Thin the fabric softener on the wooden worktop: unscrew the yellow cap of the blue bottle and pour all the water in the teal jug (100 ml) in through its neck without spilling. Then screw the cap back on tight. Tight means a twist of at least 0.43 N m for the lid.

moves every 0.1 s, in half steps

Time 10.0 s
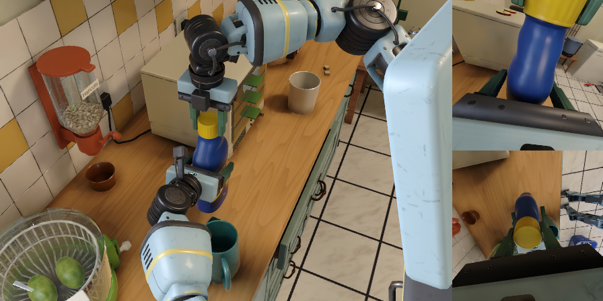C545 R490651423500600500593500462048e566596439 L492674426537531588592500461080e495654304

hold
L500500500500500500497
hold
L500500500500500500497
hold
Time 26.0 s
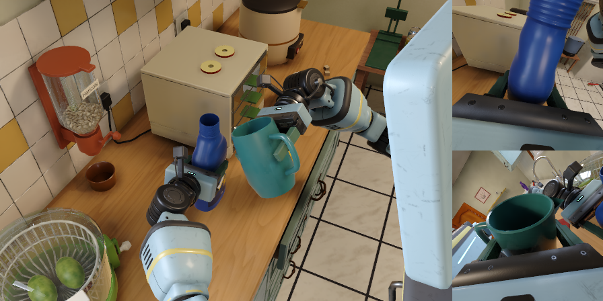C545 R514645396448517416433554552094e605680447 L491674426536530588592504461064e496654305

R494466512482482484500 L489498509510500510500
R490474513483486483500 L489498509510500510500
R487478516485490484500 L488498510509500511500
R484480515485496484500 L488496510510500512500
R483484517483500483500 L490496510510500512500
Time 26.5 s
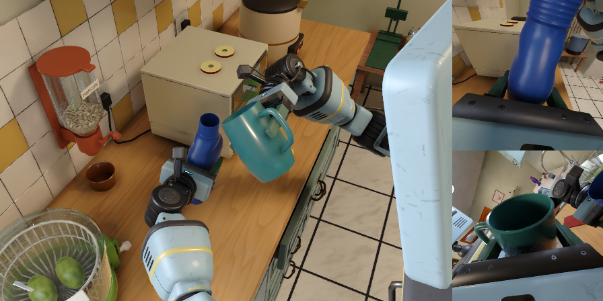C545 R511638400461509408439572534094e595677448 L487674429533524591591518462064e499656308

R481486518483500483500 L491498508508500509500
R480486516485500484500 L492498506506500508500
R481488515487500484500 L495498504
R486490511490500488500 L497498503503500503500
R492492506494500492500
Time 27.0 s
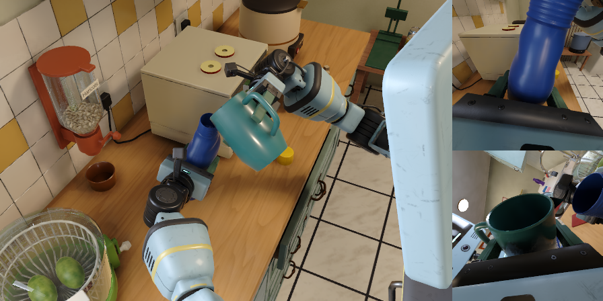C545 R506635404462504408449583524094e591676449 L485673431532522592590525463064e501657310

R495494504496500495500
R498496501497500497500
hold
hold
R498498501497500497500
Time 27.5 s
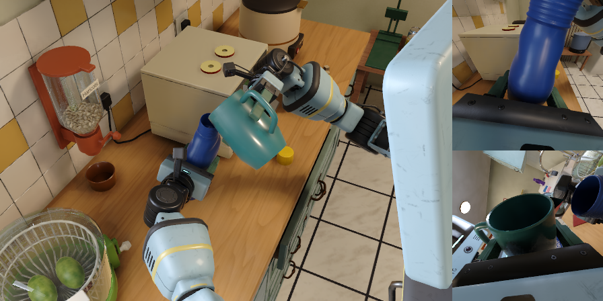C545 R505635404462504408451584523094e590675449 L485673431532522592590525463064e501657310

R498500501496500495500
R497500500494500492500
R496502501493500488500
R494500502493500485500
R494500502492502483500
